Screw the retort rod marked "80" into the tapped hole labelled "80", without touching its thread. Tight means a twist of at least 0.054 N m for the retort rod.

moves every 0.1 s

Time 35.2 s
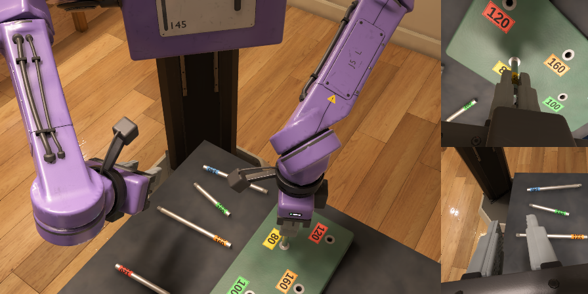C550 R468652369525565571594501466030e429587404 L525676357499600500487500401009e565591425

L500500500500525500500
L500500500500550500500e513513496
L500500500500567500500
L500500500500571500500e518521495
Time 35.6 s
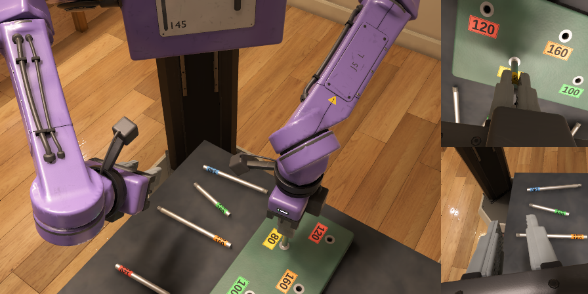C550 R468652369525565571594501466030e429587404 L525676357500600500443500418009e568594424

L500500500500572501500
L500500500500573501500
L500500500500573501500e513521496
L500500500500573500500
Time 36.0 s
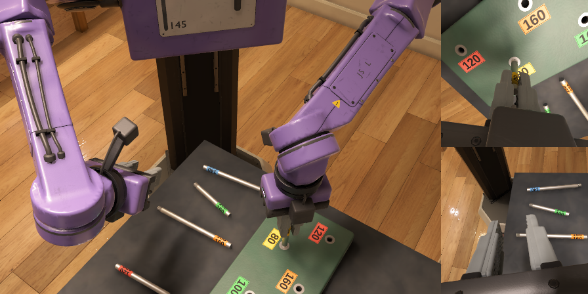C550 R468652369525565571594501466030e429587404 L525676357500600500400500493009e574601422

L500500500500573500500e511522497
L500500500500573501500
L501500500500572501500e510522498
L501500500500572501500
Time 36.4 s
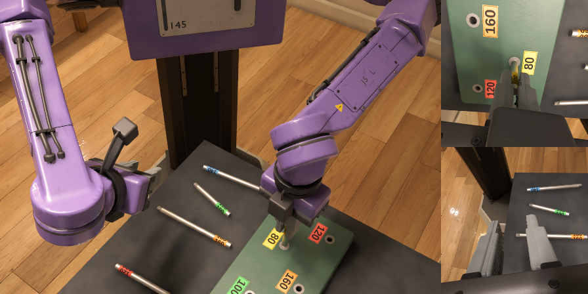C550 R468652369525565571594501466030e429587404 L525676357499600500432499574009e577608421

L501500500500572500500e506520498
L501500500500573500500
L501500500500573501500e505523498
L501500500500573501500
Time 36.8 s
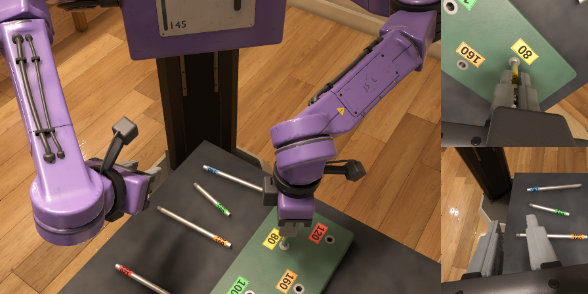C550 R468652369525565571594501466030e429587404 L525676357500600501515499599009e579615421

L501500499500573501500e503521499
L501500499500573501500
L501500499500572501500e501521499
L501500499499572501500
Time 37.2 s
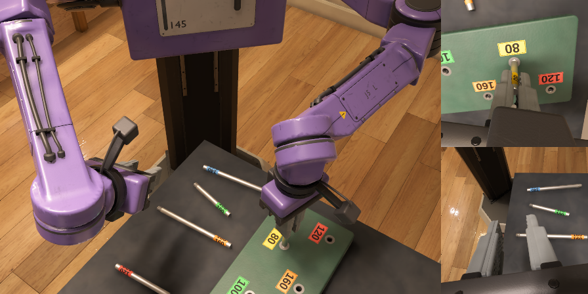C550 R468652369525565571594501466030e429587404 L525677357500600501587500550009e580622420

L501500499499572501500
L500500499499573501500e500517500
L500500499500573500500e498519500
L500500499500573500500
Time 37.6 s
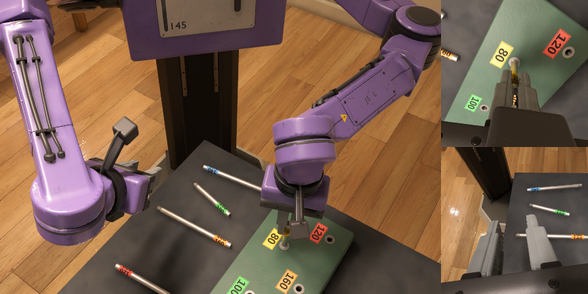C550 R468653369525565571594501466030e429588405 L525677357500600501593500464009e580629420

L500500499499573501500e497520500
L500500499499569501500
L500500499500548501500
hold
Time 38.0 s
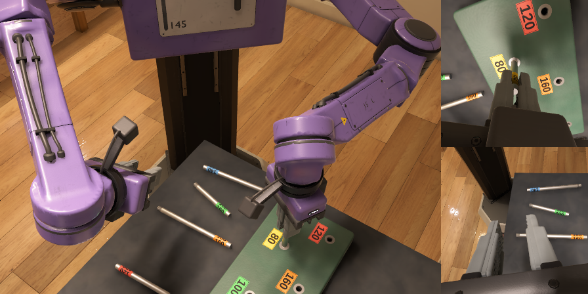C550 R468652369525565571594501466030e429587404 L525677357500600501538500407009e579634420

hold
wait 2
L500500500500500500500
hold
hold
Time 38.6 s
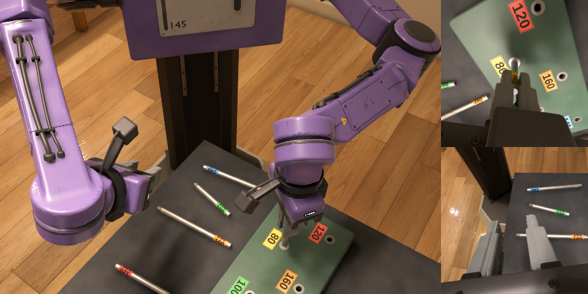C550 R468652369525565571594501466030e429587404 L525677357500600501531501405009e579635420

hold
L500500499500476500511
L499500499500453500500e502488500
L499500500500437500500
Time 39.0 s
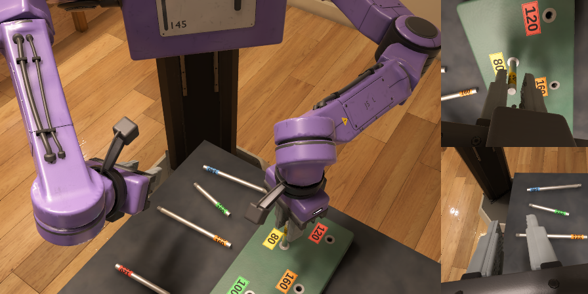C550 R468652369525565571594501466030e429587404 L525677357500600500562500421020e579633420

L498500501500433500500e502486500
L499499501500433500500
L499499500500433500500
L500499500500432500500e501484500
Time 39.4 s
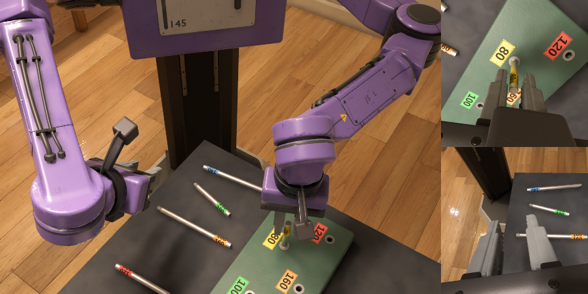C550 R468652369525565571594501466030e429587404 L525677357500600500600500492020e580627420

L500500500500432500500
L500500500500432500500
L500500500500433500500e500484501
L500499500501433500500
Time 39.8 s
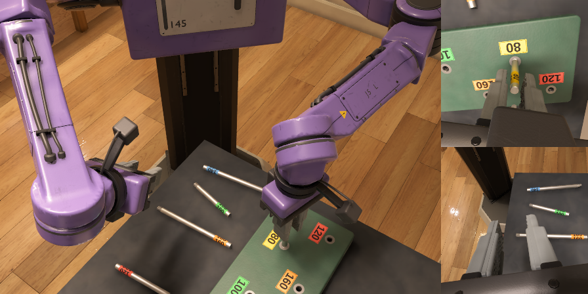C550 R468652369525565571594501466030e429587404 L525677357499600500573500568020e580620420

L500500500501433500500e497483501
L500499500501432499500e496483501
L500499501500432499500
L500499500500432499500e495482501
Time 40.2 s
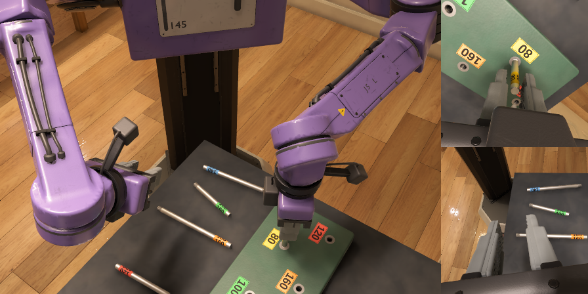C550 R468652369525565571594501466030e429587404 L525677357500600501508499600020e579615421

L500500500500433500500
L500500500500433500500e495483502
L501500500500433500500
L500499501501432500500e493483502
